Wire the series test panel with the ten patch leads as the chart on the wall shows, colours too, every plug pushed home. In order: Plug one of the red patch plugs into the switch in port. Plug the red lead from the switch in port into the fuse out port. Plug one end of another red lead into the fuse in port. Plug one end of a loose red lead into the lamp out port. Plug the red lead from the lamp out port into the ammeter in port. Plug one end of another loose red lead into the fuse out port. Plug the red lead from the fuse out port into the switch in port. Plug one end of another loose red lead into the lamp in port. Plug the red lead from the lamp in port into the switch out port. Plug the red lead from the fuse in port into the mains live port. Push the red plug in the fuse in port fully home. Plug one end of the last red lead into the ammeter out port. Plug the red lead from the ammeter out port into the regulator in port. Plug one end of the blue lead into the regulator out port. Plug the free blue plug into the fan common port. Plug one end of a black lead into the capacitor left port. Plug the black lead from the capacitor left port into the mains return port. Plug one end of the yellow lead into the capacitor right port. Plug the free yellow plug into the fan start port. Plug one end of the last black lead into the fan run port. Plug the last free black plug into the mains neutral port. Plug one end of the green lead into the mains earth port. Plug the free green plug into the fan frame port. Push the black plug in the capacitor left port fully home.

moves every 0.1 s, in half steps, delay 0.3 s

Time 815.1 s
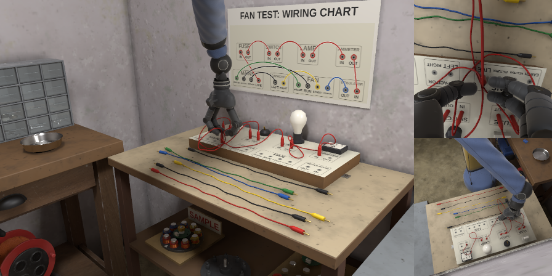C519 R513610572500600500425500566018t500478657i515519659m485519659e499469476

Rt500504500i500495500m500495500
Rt500504500i500495500m500495500
Rt500504500i500495500m500495500
Rt500504500i500501500m500495500
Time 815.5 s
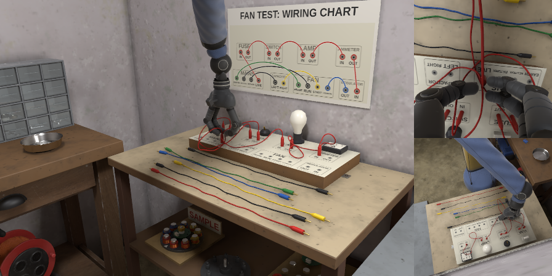C519 R513610571500600500425500566010t500482658i515515660m485515660e499469476

Rt500504500m500495500
Rt500505500m500495500
Rt500505500m500495500
Rt500505500m500495500
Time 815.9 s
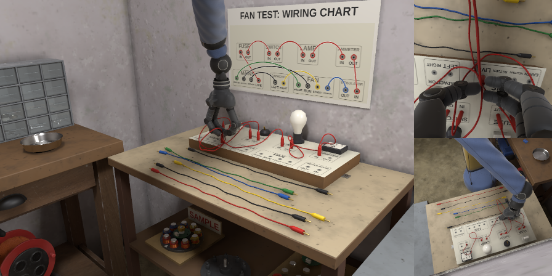C519 R513610572500600500425500566003t500486659i515513661m485509660e499469476

Rt500503497i500496498m500496497
Rt500510493i500489495m500491494
Rt500516488i500484492m500487490
Rt500517488i500483491m500486491
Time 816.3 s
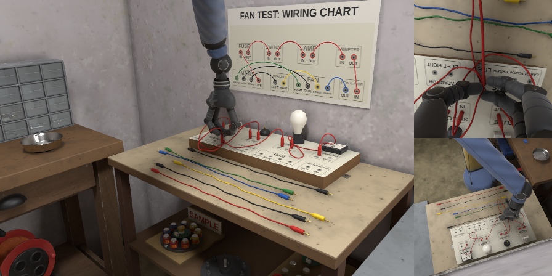C519 R513610571500600500425500566000t500489660i515515661m485506662e500469476

Rt500517488m500488492
hold
hold
R496500498
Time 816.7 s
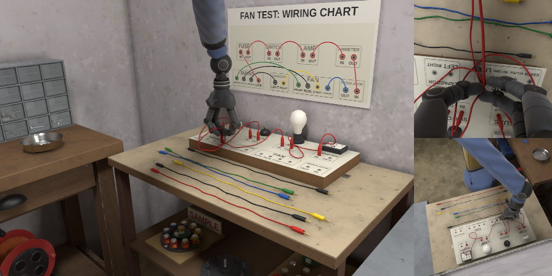C519 R513610571500600500425500566000t500489659i515515661m485502659e500469476

R497502497
R499506498
R497508500
R496510498
R496512498
R497512500
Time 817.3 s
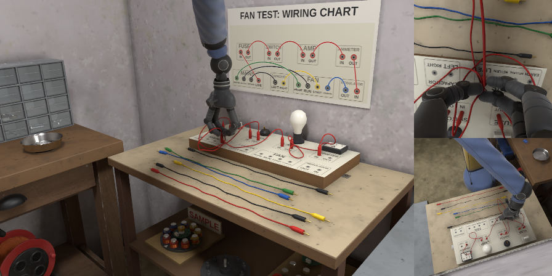C519 R513610571500600500425500566000t500489658i515515661m485502659e499469476

R497512500
hold
hold
hold
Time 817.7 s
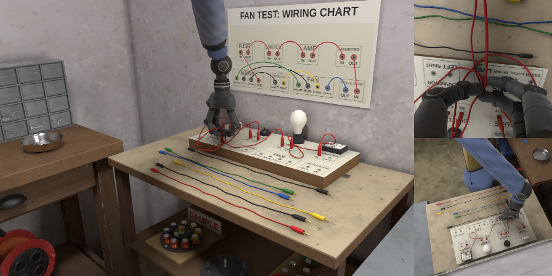C519 R513611571500600500425500566000t500489658i515516661m485502658e499470476

hold
R496510498
R496512498
R497514500
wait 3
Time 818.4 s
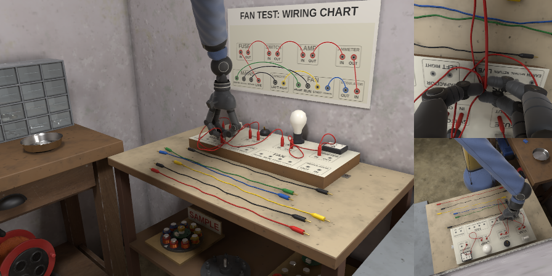C519 R513612571500600500425500566000t500489657i515516661m485501658e499471476

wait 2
R496504501
R496498501t500515491m500491495
R496496501t500508494i500489493m500499497
Rt500495499i500501497m500513501
Rt500485501i500509499m500522503
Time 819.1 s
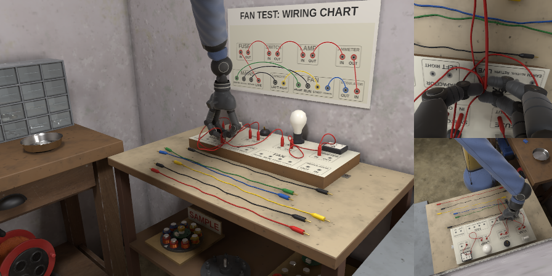C519 R513612571500600500425500566000t500489657i515516661m485501657e499470476

Rt500483502i500511499m500525504
R496496498t500486502m500516502
Rt500494501i500504500m500507500
Rt500499500
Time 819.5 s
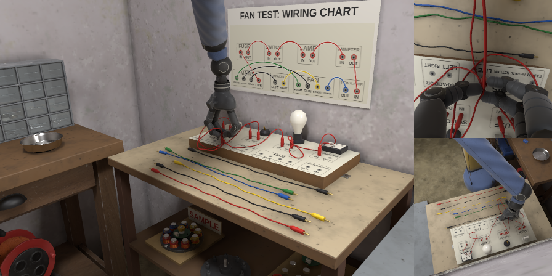C519 R513612572500600500425500566013t500481657i515519659m485515659e499470476

hold
hold
R496496498t500498500i500502500m500502500
R496488498
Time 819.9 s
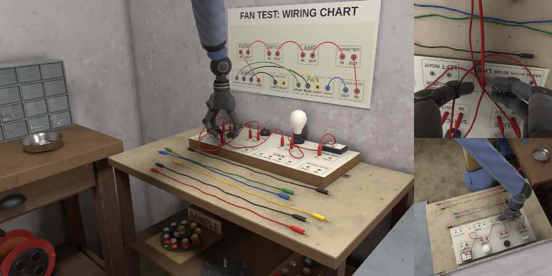C519 R513612571500600500425500566030t500473659i515526660m485526660e499470476

R497478500t500496500i500504500m500504500
R497470500t500496500i500504500
R497464497m500503500
R497458497t500496500i500504500m500504500
R497452500e500478503
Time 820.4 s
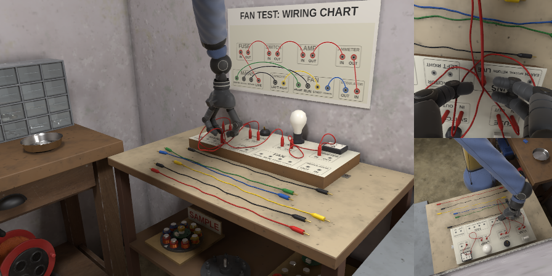C519 R513609572500600500425500566036t500470658i515528660m485528660e500468475

R496448501m500503500e497472503
R497444500e500470506
R496440498t500499500i500501500
R497442500
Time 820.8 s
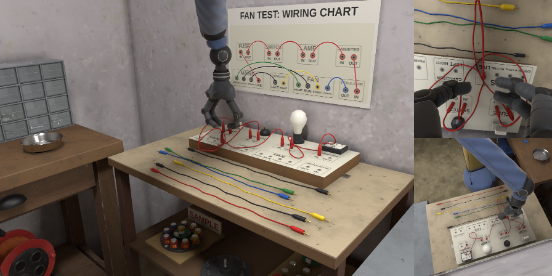C519 R513600571501600500425500566044t500466658i515532660m485532660e502460473

R499464498
hold
hold
hold
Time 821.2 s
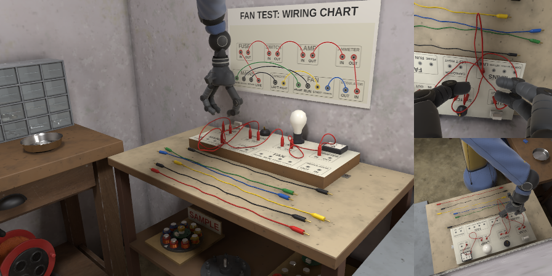C519 R513588571501600500425500566046t500465658i515533660m485534660e504453472

hold
hold
R496494511502506499500t500507500i500492500m500492500
R498494525505514496500t500510500i500489500m500489500
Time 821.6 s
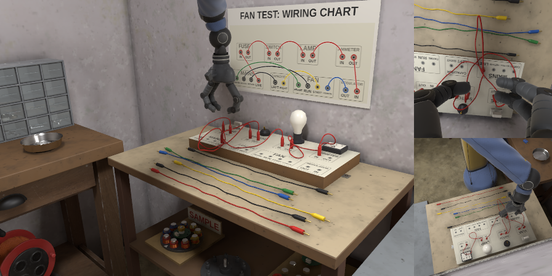C519 R513588572500600500425500566046t500465658i515533660m485534660e504453472

R496502542508520494500t500506500i500494500m500494500
R496508558509526489500t500503500i500495500m500495500
R495510572508532485500t500501500i500497500m500497500
R493510579509538482500t500502500
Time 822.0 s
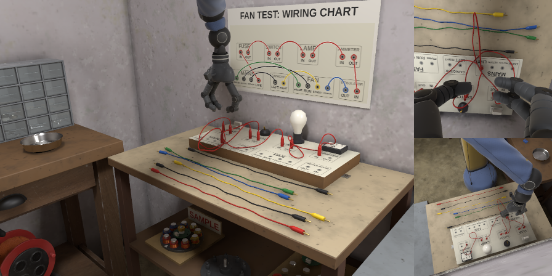C519 R513588576502600502430500571032t500472658i515526660m485526660e501455474

R489504577509542482500t500503500
R490498569507542484500t500502499i500497499m500497499
R494494555505538488500t500502500i500500501m500500499
R492496538505530491500i500501500m500501500
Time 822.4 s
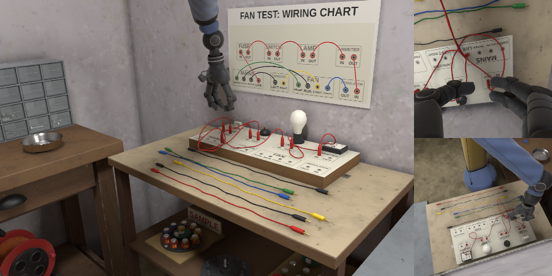C519 R513590592513599506451501587026t500474659i515523660m485523660e489463487

R495498522505520493500i500501500
R496500514503512497500m500501501
R497502505502508499500
R494502502
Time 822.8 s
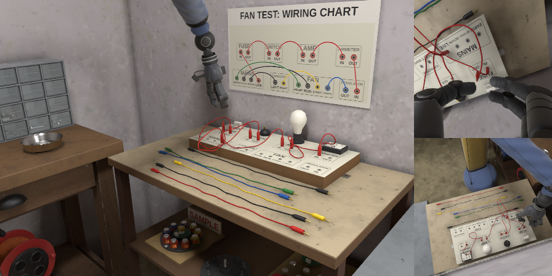C519 R512590603522597505475501597024t500476658i515522660m485522660e476469497

R497500500500502497500
hold
hold
hold
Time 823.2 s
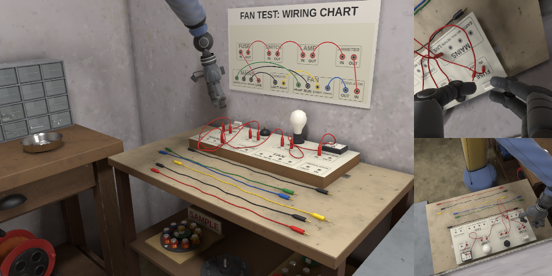C519 R512591605523597505480500598024t500476659i515522660m485523660e473471499

R496498495
hold
hold
hold
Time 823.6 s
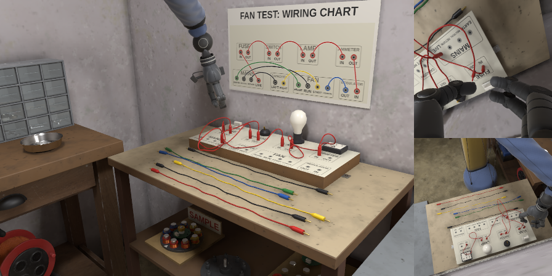C519 R512591605523597504481500598024t500476659i515522660m485523660e473471499

hold
hold
R496496495
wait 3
R496522495e473524512
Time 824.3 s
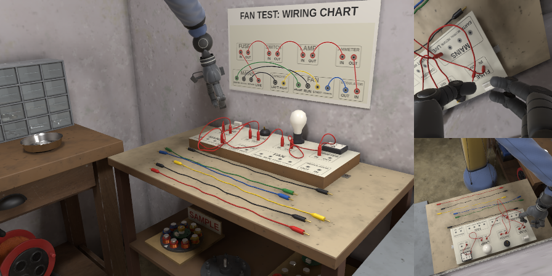C519 R512591605523597505481500598024t500476659i515522660m485523660e473471499

R498546494
R497552497
R497550497
R496552498
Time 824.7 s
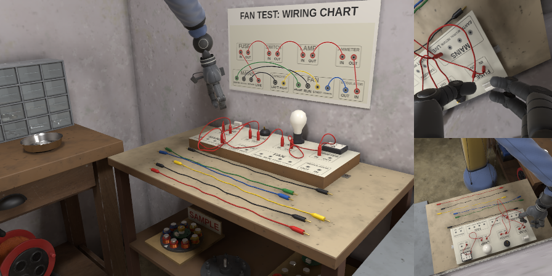C519 R512595604523597504481500598024t500476659i515522660m485523660e471474500

R496552495
R496534495
R498514494t500499500
hold
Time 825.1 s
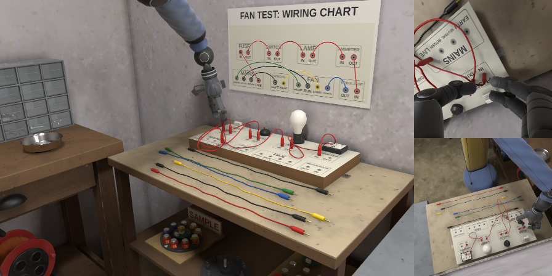C519 R512607605523597504481500598024t500476658i515522660m485523660e463485502

R495500494
hold
Rt500504501i500496501m500495500
hold
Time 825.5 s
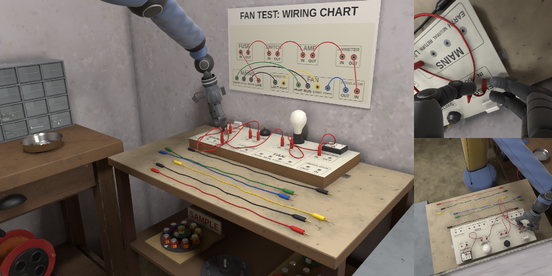C519 R512611605523597504481500598024t500476658i515522660m485523660e462487503

Rt500505500i500495500m500495499
Rt500504500i500494500m500495500
Ri500494500m500495500
Rt500503500i500495500m500495500
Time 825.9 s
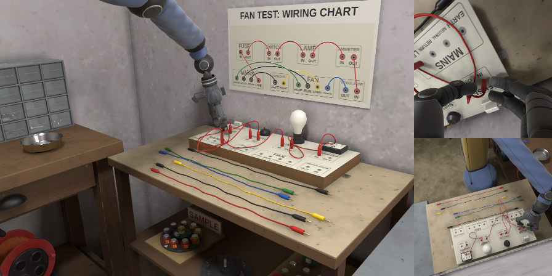C519 R512611605523597504481500598018t500479659i515519661m485519660e462487503

Rt500503500i500494500m500495500
Rt500504500i500494500m500498500
Rt500504500i500494500m500500499
Rt500504500i500494500
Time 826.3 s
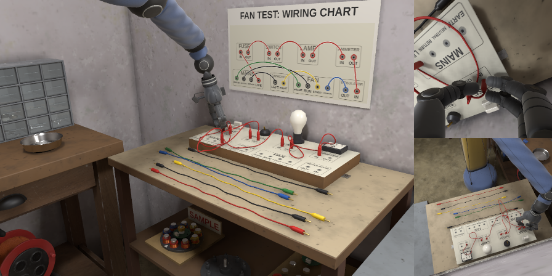C519 R512611605523597505481500598009t500483659i515513661m485514660e462487503

Rt500505500i500494500
Rt500505500
Rt500505499i500497499
Rt500503498i500497498m500496499
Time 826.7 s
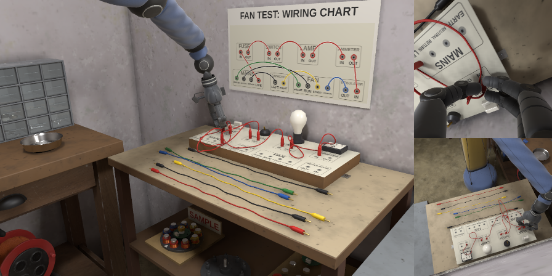C519 R512611605523597504481500598001t500487659i515506661m485514660e462487503

Rt500509494i500492495m500490496
Rt500515489i500487492m500485493
Rt500516488i500487491m500484492
R494496492t500515489i500490493m500485492
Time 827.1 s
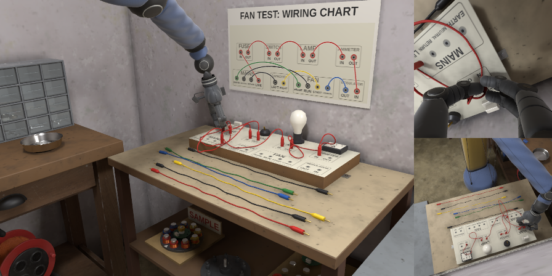C519 R512611605523597505481500598000t500489659i515503660m485515660e462487503

R492496491t500511492i500493495m500489494
R492494494t500513492i500492495m500492496
Rt500514491i500490494m500491496
Rt500515490i500489493m500491495
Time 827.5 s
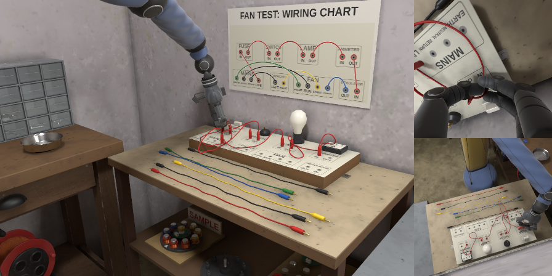C519 R513611604523597504481500598000t500491658i515500658m485508658e463486502

hold
R492496496t500515490m500492496
R492500496
R492502496
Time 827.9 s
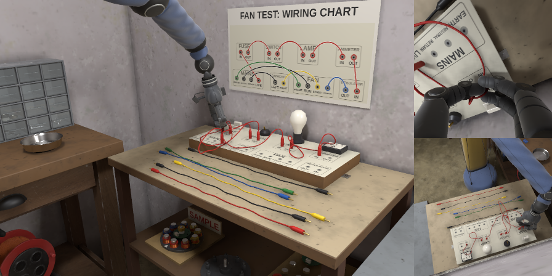C519 R513611604523597504481500598000t500492658i515500658m485505657e463486502

R492506496
R492508496t500515490
R492510496
R492510496
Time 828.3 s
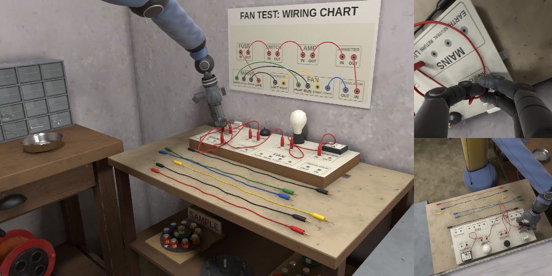C519 R513612604523597504481500598000t500493657i515500658m485504656e462487502

R490510498
hold
R491508495
R491508495
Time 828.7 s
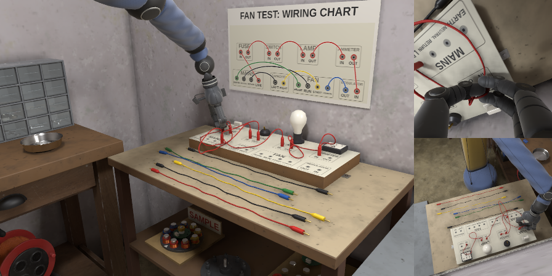C519 R513613604523597504481500598000t500493657i515500658m485502655e460489503

hold
Rm500496498
hold
hold
R489502496
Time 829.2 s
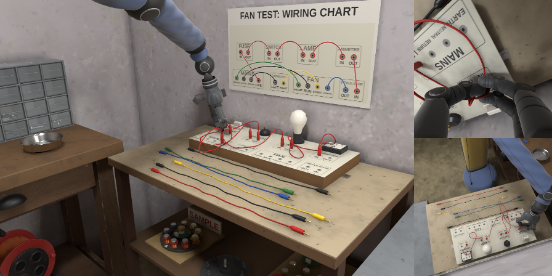C519 R513613604523597505481500598000t500493657i515500658m485502655e460489503

R489498496500498500500t500514491i500490493
R489498496t500506494i500498496m500502500
Rt500492500i500512500m500514503
Rt500482502i500517501m500521505
Rt500480503i500522503m500522505
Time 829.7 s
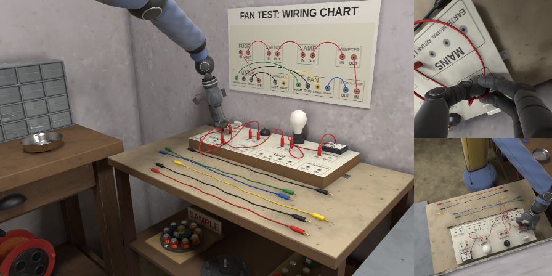C519 R513613604523597505481500598000t500493657i515501658m485502655e462488502

Rt500481502i500517502m500521504
R495496494t500486501m500512502
Rm500503500
hold
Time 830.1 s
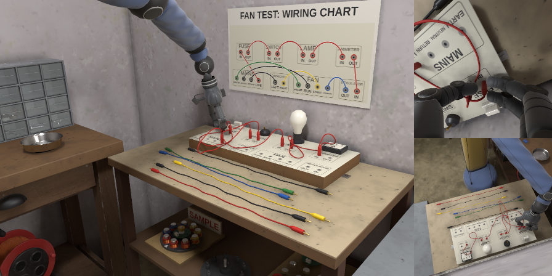C519 R512613605523597505480500598025t500474659i515521660m485523660e462488502

Rt500499500m500497500
Rt500501500
Rt500503500
Rt500504500
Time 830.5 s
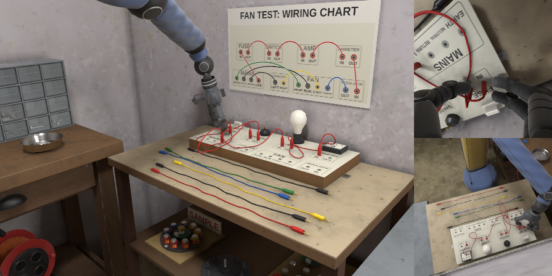C519 R512613605523597505480500598038t500466659i515525660m485527660e462488502

Rt500504500
Rt500501500i500503500m500502500
R496486493t500501500
R495476494t500498500i500505500m500505500
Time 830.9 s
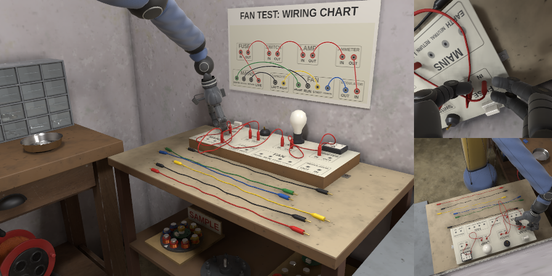C519 R512613605523597505480500598034t500469659i515525660m485526660e462488502

R496468493t500497500
R495466491
R496458495t500499500
R495454497
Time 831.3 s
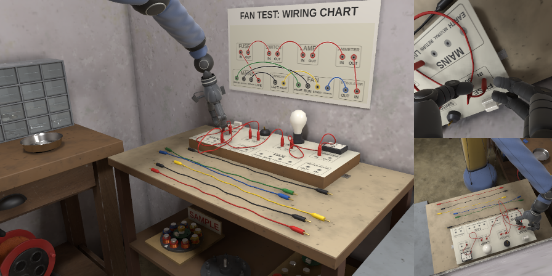C519 R512609604524597505480500598038t500469659i515530660m485529660e466484501

R496448495
R496442495e504466505
R496438495
R497440497
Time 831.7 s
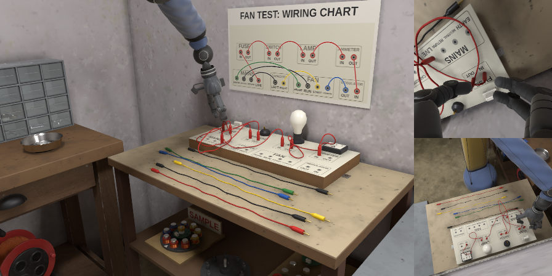C519 R512599604524597505480500598040t500468659i515531660m485531660e472476499

R496464495
R495488497
hold
hold
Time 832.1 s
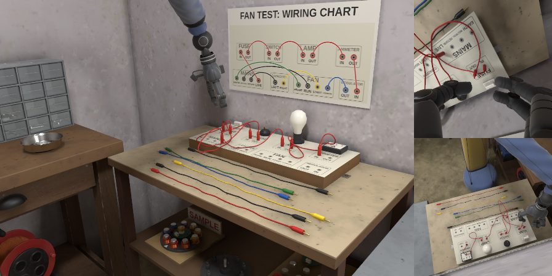C519 R512588604524597505480500598040t500468659i515531660m485531660e476467497

R496496498
hold
hold
hold
R497498500
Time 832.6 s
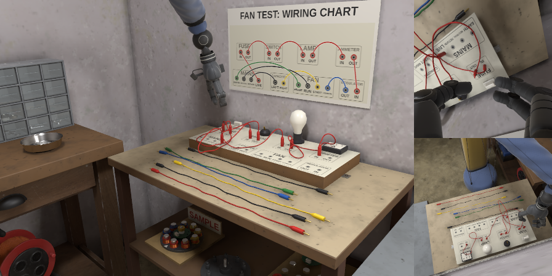C519 R512588604523597505480500598040t500468659i515531660m485531660e476467497

R498498501
hold
hold
hold
R494530500t500502500i500499500m500499500
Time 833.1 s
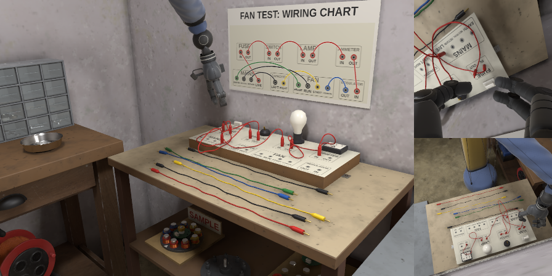C519 R512588604523597505480500598040t500468659i515531660m485531660e475468498

R493562501t500507497i500495498m500495498
R493570501t500506500i500495500m500495500
R497558500m500495500
R495550497i500496501m500496501
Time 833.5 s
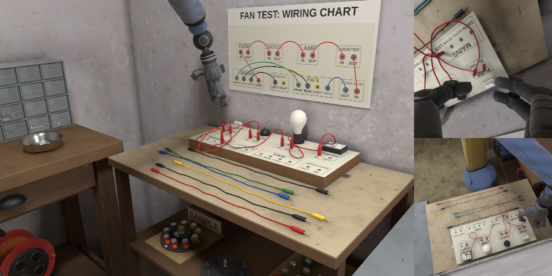C519 R512593604523597505480500598039t500469659i515530660m485530660e471473500

R495544494t500501500i500496500m500496500
R496530495t500499500i500500501m500499500
R496518495t500503498i500497499m500496499
R493510495t500501500i500499500m500499500
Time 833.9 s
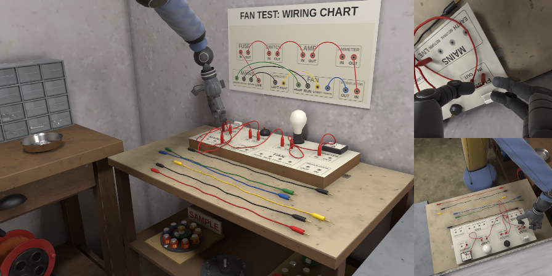C519 R512606605523597504480500598029t500474659i515526660m485525660e465482502

R495508494t500503499i500496499m500497499
R496502493t500500501i500500501m500501500
hold
hold
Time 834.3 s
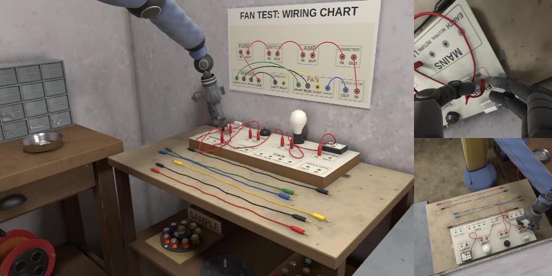C519 R512611605523597505480500598024t500476658i515523660m485522660e460487503

R496496493t500503501i500496500m500496501
Rt500505501i500495500
Rt500505500i500495499m500495500
Rt500504500i500495500m500495500
